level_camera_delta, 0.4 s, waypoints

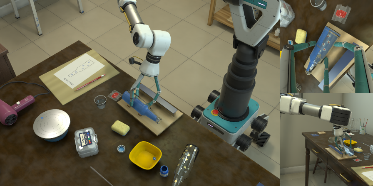R -35 1047 904, -29 91 -28, 66 41 64, 70, tips 0 -46 199, 31 20 200, -35 20 200. Camera 1087, -2 74 67, 100 3 0

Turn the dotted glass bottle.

R500500500500500500480t500510499i488491497m512493498
